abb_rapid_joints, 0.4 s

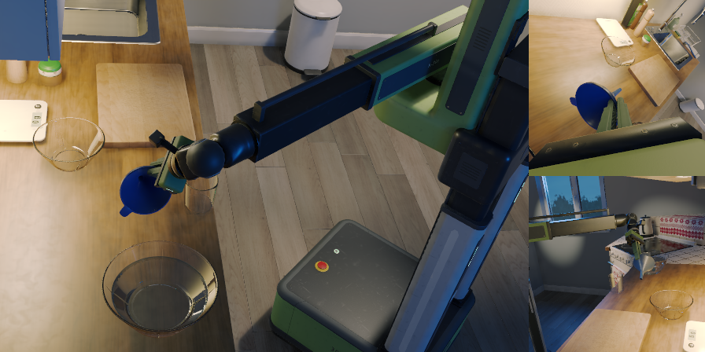R joints -80 324 -45 -97 47, 370 770 172, 68 -24 -70, 29 -79 55, 6. Torso joints 761. Camera -411 1696 1265, 36 -66 -66, -80 -58 14
MoveAbsJ [-80.0,324.2,-45.4,-96.9,46.8], vmax, fine, tool0;
g_MoveTo 5.6;
Set_torso [761.1];

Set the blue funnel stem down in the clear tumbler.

MoveAbsJ [-82.3,235.0,-51.7,-84.7,54.1], vmax, fine, tool0;
g_MoveTo 0.0;
